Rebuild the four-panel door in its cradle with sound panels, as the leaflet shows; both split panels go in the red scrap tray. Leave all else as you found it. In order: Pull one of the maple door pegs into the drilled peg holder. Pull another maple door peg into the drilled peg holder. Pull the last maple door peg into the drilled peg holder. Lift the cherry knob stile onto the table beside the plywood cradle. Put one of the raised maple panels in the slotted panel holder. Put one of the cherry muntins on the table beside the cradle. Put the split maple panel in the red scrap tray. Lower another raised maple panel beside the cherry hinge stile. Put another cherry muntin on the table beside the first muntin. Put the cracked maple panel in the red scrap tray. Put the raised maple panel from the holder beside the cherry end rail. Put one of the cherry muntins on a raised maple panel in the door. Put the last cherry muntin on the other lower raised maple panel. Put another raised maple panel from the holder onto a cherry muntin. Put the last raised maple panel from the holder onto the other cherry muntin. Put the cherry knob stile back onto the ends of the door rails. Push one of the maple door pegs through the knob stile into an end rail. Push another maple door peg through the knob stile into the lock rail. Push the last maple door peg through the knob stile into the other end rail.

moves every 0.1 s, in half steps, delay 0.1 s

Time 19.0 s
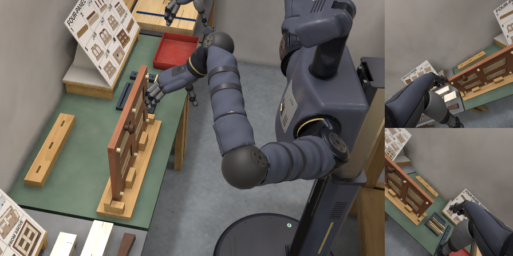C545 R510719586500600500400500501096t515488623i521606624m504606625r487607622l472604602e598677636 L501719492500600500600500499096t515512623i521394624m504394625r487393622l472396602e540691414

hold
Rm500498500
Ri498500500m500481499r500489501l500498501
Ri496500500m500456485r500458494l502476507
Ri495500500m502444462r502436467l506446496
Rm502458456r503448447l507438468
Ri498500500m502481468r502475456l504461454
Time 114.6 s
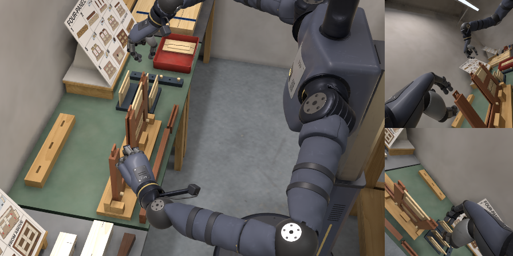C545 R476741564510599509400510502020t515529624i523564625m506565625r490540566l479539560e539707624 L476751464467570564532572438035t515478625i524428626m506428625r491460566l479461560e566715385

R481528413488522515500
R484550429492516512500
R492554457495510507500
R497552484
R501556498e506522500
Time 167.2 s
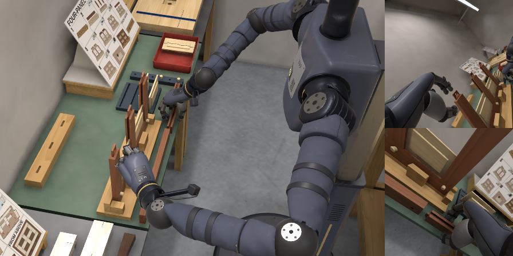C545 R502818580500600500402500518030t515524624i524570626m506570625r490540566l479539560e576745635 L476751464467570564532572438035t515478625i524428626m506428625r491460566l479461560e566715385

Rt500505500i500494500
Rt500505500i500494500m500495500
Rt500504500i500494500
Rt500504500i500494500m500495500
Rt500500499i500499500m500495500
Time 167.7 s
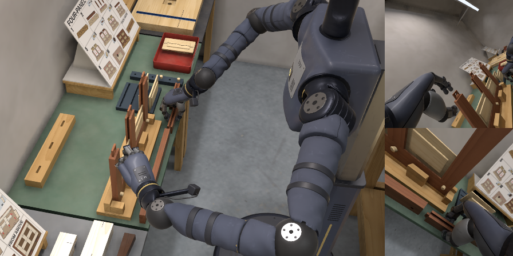C545 R502818580500600500402500519016t515530625i524561626m506562625r490540566l479539560e576745635 L476751464467570564532572438035t515478625i524428626m506428625r491460566l479461560e566715385

Rm500495500
R500500500t500505499i499496499m500499500
Rt501511498i499493498m500499498r500500498l500500498
Rt501515497i499492498m500497498r500500497
Rm500496498l501500497
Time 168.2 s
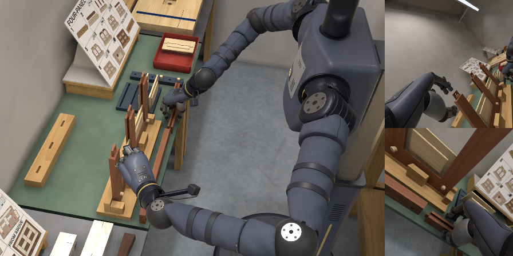C545 R502818580500600500402500519015t515530624i524560626m506561625r490540565l479539559e576745635 L476751464467570564532572438035t515478625i524428626m506428625r491460566l479461560e566715385

R500490500m500495498r500500497l501501497
R500472500r500500497
R500446500i498492497l500500498
R501420498r500500497l500500498e493466521
R500404487e484466516
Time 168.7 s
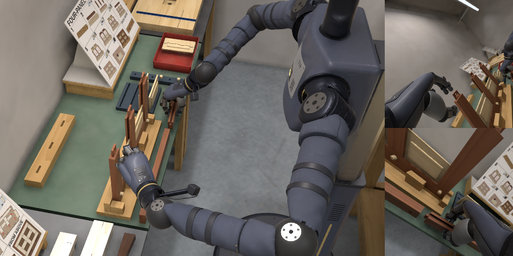C545 R502809580500600500402500519014t515531625i524560626m507561625r491540561l479540555e576743636 L476751464467570564532572438035t515478625i524428626m506428625r491460566l479461560e566715385

R498400470500500500500r500500497l500501498e473476503
R495402454e462488489
R491406442e447494475
R489410435t503512497r499501498l500501498e437496463
R486414432e430496452
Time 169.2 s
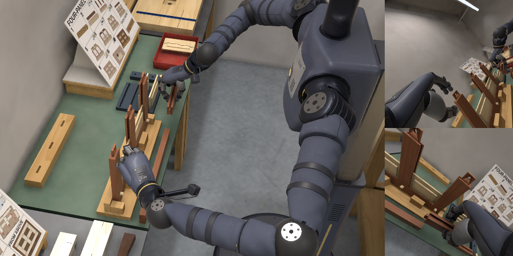C545 R500783569499600500402499519014t514531625i524560626m507561625r491540558l479540553e567737636 L476751464467570564532572438035t515478625i524428626m506428625r491460566l479461560e566715385

R481416428e424494444
R477418426r500502499l500501499e421490435
R473422425e423484429
R470426422e425478423
R467428423e430472421
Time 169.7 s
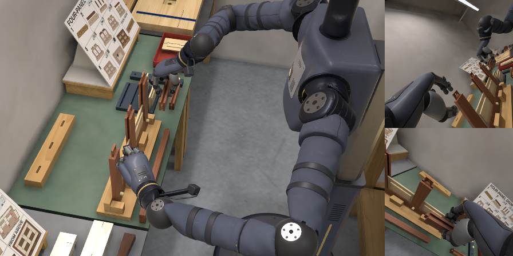C545 R493758546500600500402500518014t515531625i524560626m506561625r490542556l478542551e543733615 L476751464467570564532572438035t515478625i524428626m506428625r491460566l479461560e566715385

R464430422500498500500e437466419
R460434420e443462415
R456438419e449454417
R450444417e452430424
R444450417e458408432
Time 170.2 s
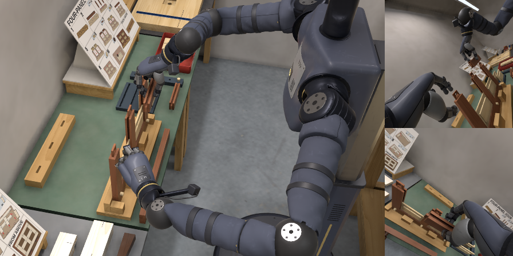C545 R483742526500600500402500518014t515531625i524560626m506561625r490542556l478542551e530725597 L476751464467570564532572438035t515478625i524428626m506428625r491460566l479461560e566715385

R440466418e467410429
R435486418e479442419
R441516431e491480427
R458548456e499504455
R476558479e500506481
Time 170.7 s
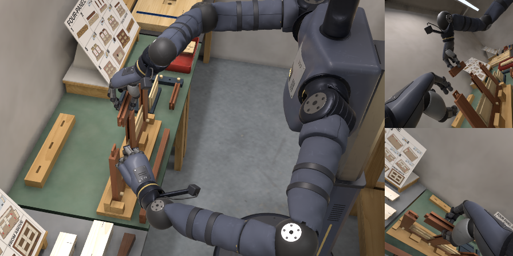C545 R466741505501600501402501518014t515531625i524560626m506561625r490542556l478542551e522707574 L476752463467569564532572439035t515478625i524428626m506428625r491460566l479461560e566715385

R491546495e501506498
R499528502e501506504
hold
hold
hold
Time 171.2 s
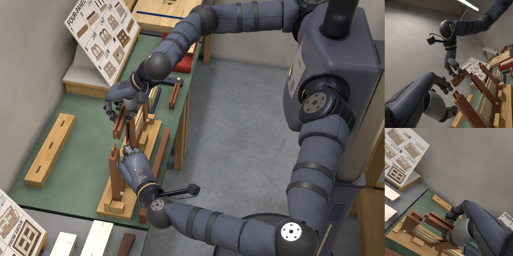C545 R465748504500600500402500518014t515531625i524560626m506561625r490542556l478542551e522708574 L476751464467570564532572438035t515478625i524428626m506428625r491460566l479461560e566715385

hold
hold
hold
hold
R499504502500502500500
R497508501499504497500
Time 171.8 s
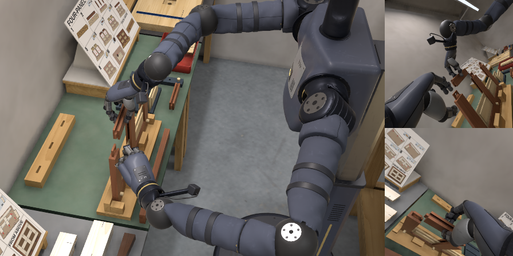C545 R465748504500600500402500518014t515531625i524560626m506561625r490542556l478542551e522708574 L476751464467570564532572438035t515478625i524428626m506428625r491460566l479461560e566715385

R497510501499504497500
R500510500501504498500e499492496
R501518498507502498500e497482484
R499524497513500498500e498488474
R499526497e499502478
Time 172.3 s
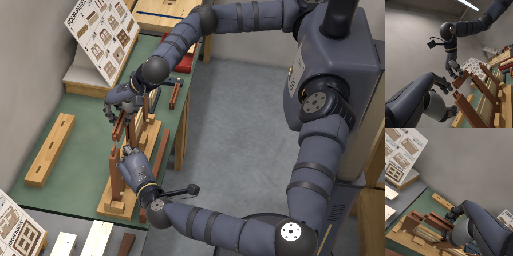C545 R464752504502600503402501521014t515531625i524560626m506561625r490542556l478542551e522707570 L476751464467570564532572438035t515478625i524428626m506428625r491460566l479461560e566715385

R500522500503500499500
R501516503
R501508503
R500502500
R499500496
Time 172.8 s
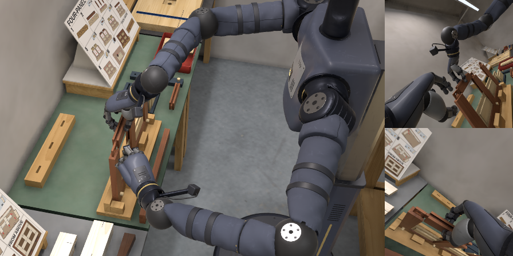C545 R464756504503600506402502521014t515531625i524560626m506561625r490542556l478542551e522708570 L476751464467570564532572438035t515478625i524428626m506428625r491460566l479461560e566715385

R501504498493500502500
R501508503487500506500
R504506508492500516500
R508502507501500528500e503516522
R512500502507500536500
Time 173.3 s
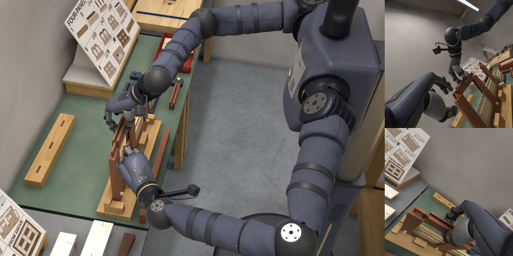C545 R464758504497600500402497521014t515531625i524560626m506561625r490542556l478542551e522711574 L476752464467570564532572438035t515478625i524428626m506428625r491460566l479461560e566715385

R511502498507500536500
R510502495507500536500
R509504499507500536500
R509508499505500534500
R509510499505500529500
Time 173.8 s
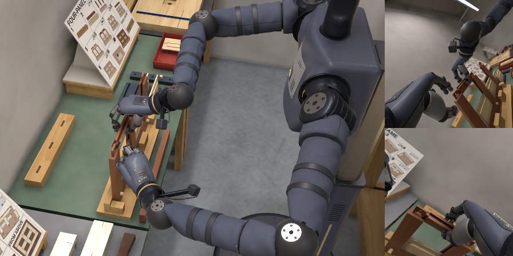C545 R466758504463593506409463519014t515531625i524560626m506561625r490542556l478542551e523714575 L476751464467569564532572438035t515478625i524428626m506428625r491460566l479461560e566715385

R507508498504500518500
R504506499501500509500
R504504499501500498500
R504502501500500489500e497490501
R499498502497500478500
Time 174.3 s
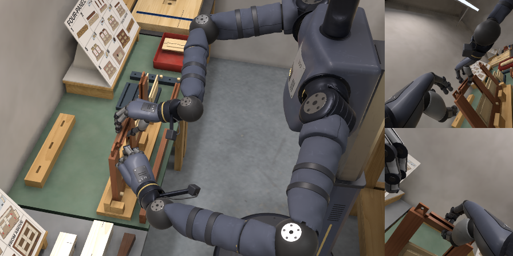C545 R467760504451586508415450518014t515531625i524560626m506561625r490542556l478542551e524717574 L476751464467570564532572438035t515478625i524428626m506428625r491460566l479461560e566715385

R495498502495500471500
R493498502494500468500
R493500502494500468500
R490502503495500466500
R489502502493500464500
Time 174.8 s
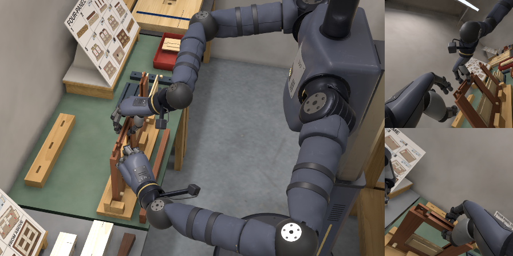C545 R466760504477597504405477520014t515531625i524560626m506561625r490542556l478542551e523714575 L476751464467570564532572438035t515478625i524428626m506428625r491460566l479461560e566715385

R487504502493500466500e497488490
R486504504495500471500e497482490
R491500501495500483500e498486495
R498500499498500495500
hold
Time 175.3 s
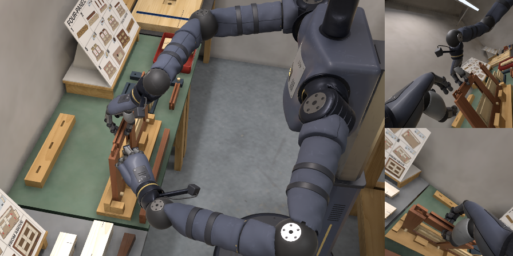C545 R464761504502600499402502521014t515531625i524560626m506561625r490542556l478542551e522712573 L476751464467570564532572438035t515478625i524428626m506428625r491460566l479461560e566715385

hold
R499514502
R499534502
R499560502
R500572500
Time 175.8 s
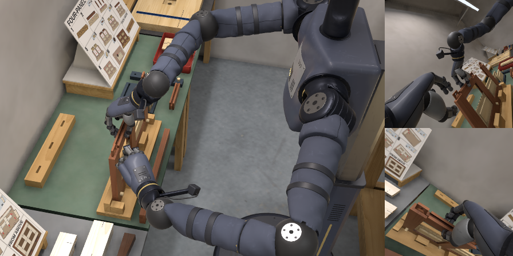C545 R464764504502600499402502521014t515531625i524560626m506561625r490542556l478542551e523713573 L476751464467570564532572438035t515478625i524428626m506428625r491460566l479461560e566715385

R502568501
R502554501e505524491
R500540500e504512495
R500526500
R500514500
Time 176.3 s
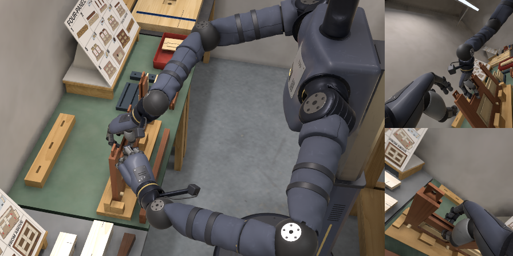C545 R464781504502600499402502521014t515531625i524560626m506561625r490542556l478542551e525721572 L476751464467570564532572438035t515478625i524428626m506428625r491460566l479461560e566715385

R499508502
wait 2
R502506501
Rt503513496i499493498r500501500
R500508500
R499510502
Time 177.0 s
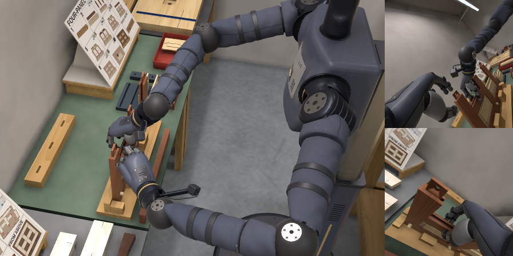C545 R464783504501600499402502521014t515531625i524560626m506560625r490543556l478542551e525722571 L477751464467570564532572438035t515478625i524428626m506428625r491460566l479461560e566715385

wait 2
Rt502510498i499495499m499497499
R502506501t500503500i500498500m500499500
R502504501t500499500i500501500m500501500
R500500500t500498500i500502500m500502500
R500484500t500497500i500504500m500504500
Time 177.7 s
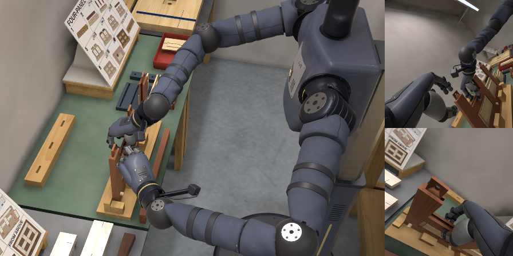C545 R464783504501600499402502521017t516529625i525561626m506562625r490543556l478542550e525723571 L476751464467570564532572438035t515478625i524428626m506428625r491460566l479461560e566715385

R500462500t500496500i500504500m500504500
R499432502t500494499i500509499m500507500r500498504l500498504
R500408500t500496499i499507499r500499503l500499503
R500396500m500504500r500498507l501498506e487446506
R502392501r500500504l500499502e488440504
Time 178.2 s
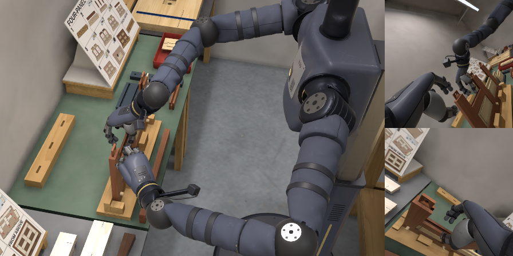C545 R464767504501600499402502521031t516523624i524570625m506569625r490542559l478541553e523713573 L476751464467570564532572438035t515478625i524428626m506428625r491460566l479461560e566715385

R507392509r500500504l501498503e491442514
R516400520r500500502l501499503e493448521
R532428549r500500502l501500504
R547458578l500500502
R552490594r500499501l500500501
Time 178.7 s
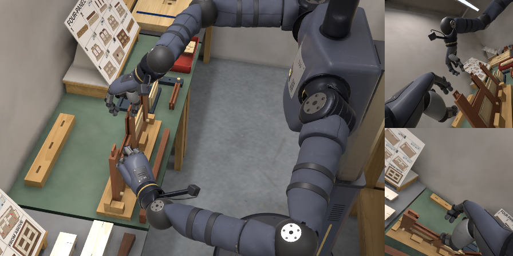C545 R468743509501600499402501521032t516523624i524571625m506570625r490541564l479539558e522703580 L476751463467569564532572439035t515478625i524428626m506428625r491460566l479461560e566715385

R553512597r500499501
R549528595503498499500e532514602
R546536594r500500501
R544540594
R541546595
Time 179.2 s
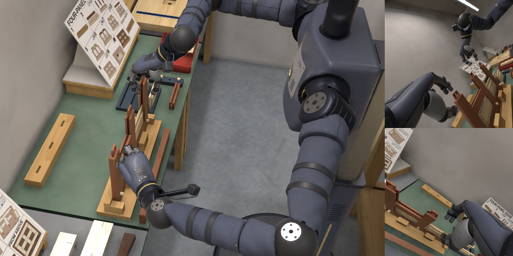C545 R482746535500600500402500520032t516523624i524571625m506570625r490540566l479539559e529706608 L476751464467569564532572438035t515478625i524428626m506428625r491460566l479461560e566715385

R537548595
R536552593e568516585
R532554590500498500500e574510581
R531556589
R528558590
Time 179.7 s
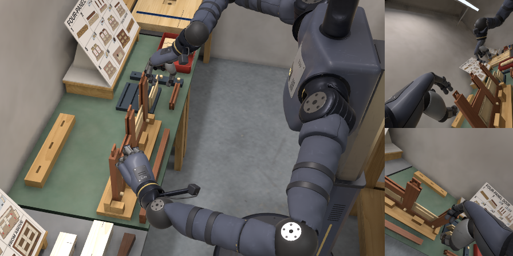C545 R492759561501600500402501519032t516523624i524571625m506570625r490540566l479539559e547712631 L476751464467570564532572438035t515478625i524428626m506428625r491460566l479461560e566715385

R524560589
R522562588
R520564588
R517566586499498502500e570494535
R515570584
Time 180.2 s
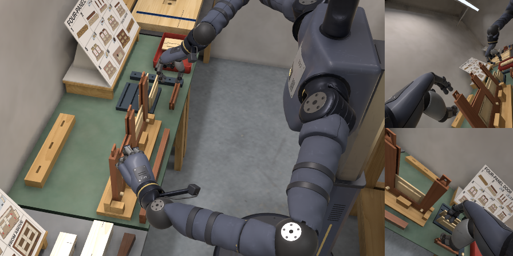C545 R499778587501600500402501518032t516523624i524571625m506570625r490540566l479539559e573714648 L476751464467570564532572438035t515478625i524428626m506428625r491460566l479461560e566715385

R512572580
R512578576
R508580568
R504578556502500501500
R502566537
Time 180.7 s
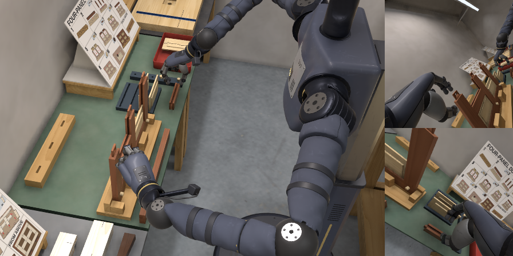C545 R502797606500600499402500518032t516523624i524571625m506570625r490540566l479539559e582715651 L476751464467570564532572438035t515478625i524428626m506428625r491460566l479461560e566715385

R500552517
R501532504
R500516500
R500506500
hold
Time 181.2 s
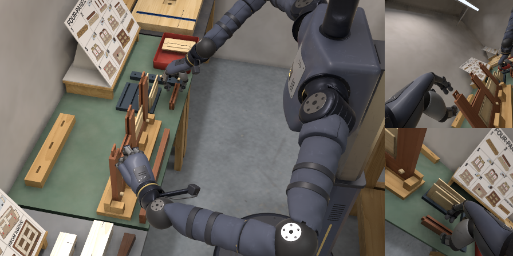C545 R503809611500600500402500518032t516523624i524571625m506570625r490540566l479539559e582720650 L476751464467570564532572438035t515478625i524428626m506428625r491460566l479461560e566715385

hold
hold
R500510500
R500520500e491506495
R501528498e489508494
R498530499
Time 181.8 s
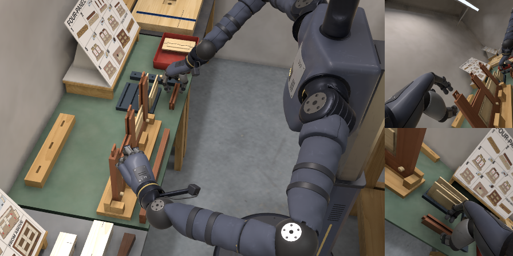C545 R503812611500600500402500518032t516523624i524571625m506570625r490540566l479539559e581720649 L476751464467570564532572438035t515478625i524428626m506428625r491460566l479461560e566715385

R500528500
R500518500
R500508500
R502502501
hold
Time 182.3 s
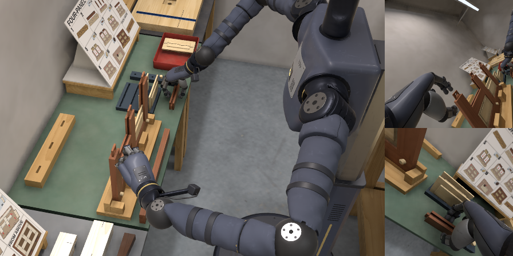C545 R502818611500600500402500518032t516523624i524571625m506570625r490540566l479539559e579723648 L476751464467570564532572438035t515478625i524428626m506428625r491460566l479461560e566715385

hold
Rt499503500i500496500m500496500
hold
R500500500t500503500i500495500m500496500
Rt500503500i500495500m500495500
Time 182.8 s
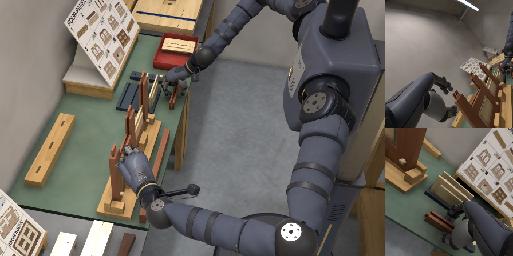C545 R503818611500600500402500518025t515526624i524567625m506566625r490540566l479539559e580723648 L476751464467570564532572438035t515478625i524428626m506428625r491460566l479461560e566715385

hold
Rt500503500i500495500m500495500
Rt500503500i500495500m500495500
Rt500503500i500495500m500495500
Rt500499500i500495500m500499500
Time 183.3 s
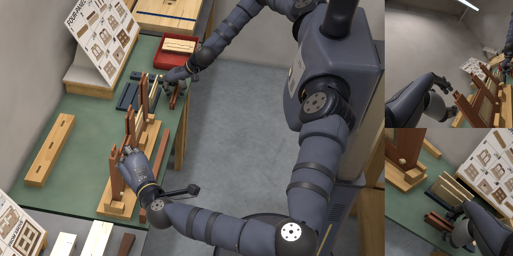C545 R503818611500600500402500518016t515528624i524560626m506560626r490540566l479539559e580723648 L476751464467570564532572438035t515478625i524428626m506428625r491460566l479461560e566715385

Rt500503499i500499499m500499499
Rt501508498i499498498m500497498r500500498l500501498
Rt501513497i499497498m500495498r500500497l501500497
R500498500l501500497
R500484500i499495499r500500497l501500497
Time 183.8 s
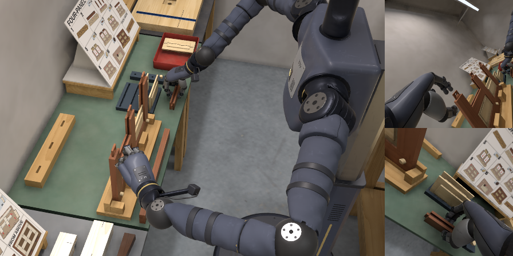C545 R503818611500600500402500518015t515530624i524560625m507560625r490540564l479539557e580723648 L476751464467570564532572438035t515478625i524428626m506428625r491460566l479461560e566715385

R500464500r500500497
R498438495l500500498
R494418487r499500497l500500498
R491406478
R485404469r500501497l500501498
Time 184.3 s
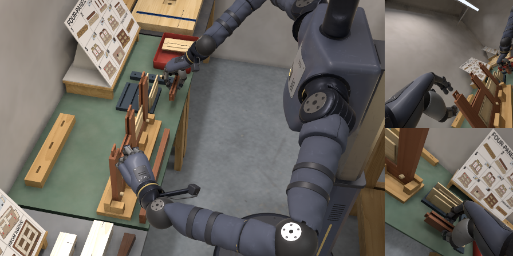C545 R501800609500600500402500518014t515530624i524560625m507560625r490540559l479539554e582716651 L476751464467570564532572438035t515478625i524428626m506428625r491460566l479461560e566715385

R481404462e485472501
R481406457e479474499
R480408455m499494497r500501498l500501499e472480495
R480410453e467478493
R477410450e460482488
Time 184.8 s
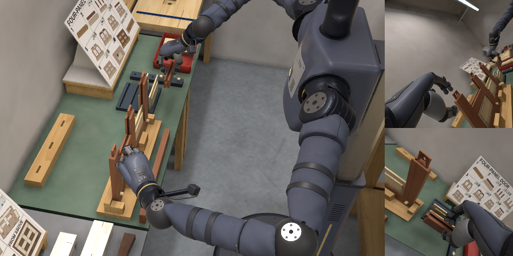C545 R496774597500600500402500518014t515530624i523560625m506559625r490542557l478541552e576710650 L476751464467570564532572438035t515478625i524428626m506428625r491460566l479461560e566715385

R476412447m500495498r499501499l500501499e453482484
R475414445
R472416441
R471420437
R470426433
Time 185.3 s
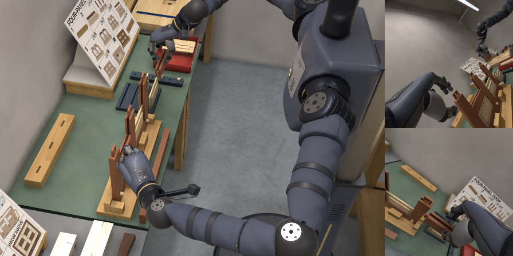C545 R490753583500600500402500518014t515530624i523560625m507559625r490542556l478542551e565706645 L476751464467570564532572438035t515478625i524428626m506428625r491460566l479461560e566715385

R468432427
R465438424e430472446
R463448417e429470437
R461464412
R459492410
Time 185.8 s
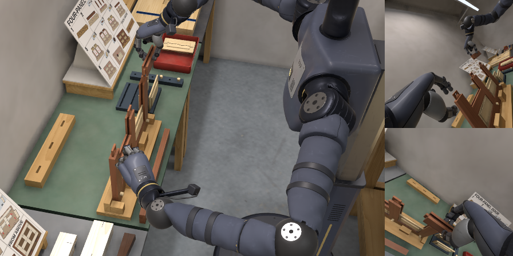C545 R479736560500600500402500518014t515530624i523560625m507559625r490542556l478542551e541698627 L476752464467570564532572438035t515478625i524428626m506428625r491460566l479461560e566715385

R462516415
R473542438
R483556464
R493548485
R499532497
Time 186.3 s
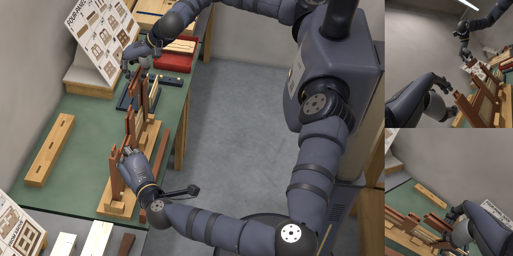C545 R472746545501600501402500518014t515530624i523560625m507559625r490542556l478542551e532703614 L476752464467570564532572438035t515478625i524428626m506428625r491460566l479461560e566715385

R502516501e503504503
R502506501e501494503
Re501498503
hold
hold
